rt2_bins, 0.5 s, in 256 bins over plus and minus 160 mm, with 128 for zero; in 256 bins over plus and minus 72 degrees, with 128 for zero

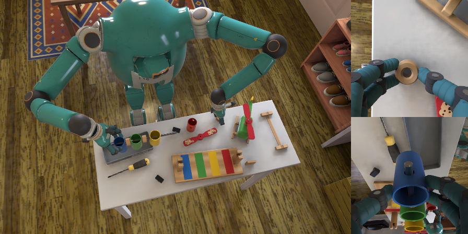R 440 -202 217, 1 42 -91, -100 2 0, 36, tips 0 -27 145, 12 26 146, -12 26 146. L 336 304 24, 1 22 -98, 100 2 1, 21, tips 0 18 145, 12 -21 146, -12 -19 146. Base. Camera 853 -122 1238, -42 15 -90, 23 97 6

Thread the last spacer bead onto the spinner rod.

0 128 128 128 128 128 128 212 128 128 128 128 128 128 128 128 128 146 93 171 93 128 128 243 128 128 128 128 129 127 128 128 128 128 128 128
